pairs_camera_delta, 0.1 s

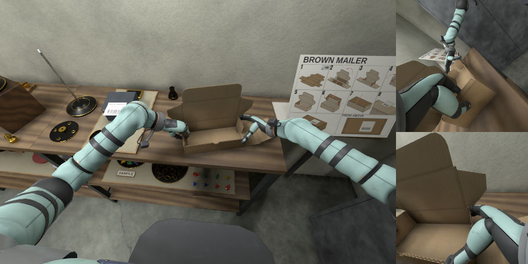R 155 -7 661, -82 42 38, -3 -69 72, 81, tips 14 -26 94, 20 110 92, 3 107 101. L -55 20 642, 21 47 86, -97 23 11, 0, tips 12 -30 103, 13 -48 104, 6 -38 54. Base. Head 6 50. Camera 578, -1 -59 -80

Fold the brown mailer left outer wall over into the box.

R: position x=-2 y=+4 z=+3 rotation rx=+1.0 ry=-0.4 rz=-0.1 thumb thumb_x=-7 thumb_y=+5 thumb_z=+2 index index_x=+0 index_y=-2 index_z=+2 middle middle_x=+0 middle_y=-1 middle_z=+0 | L: position x=+1 y=+0 z=+3 rotation rx=+0.0 ry=-0.1 rz=+0.1 grip=-1 thumb thumb_x=+5 thumb_y=-19 thumb_z=-8 index index_x=+4 index_y=+21 index_z=-10 middle middle_x=+0 middle_y=+0 middle_z=+0 | base forward=+0 left=+0 turn_left=+0.0
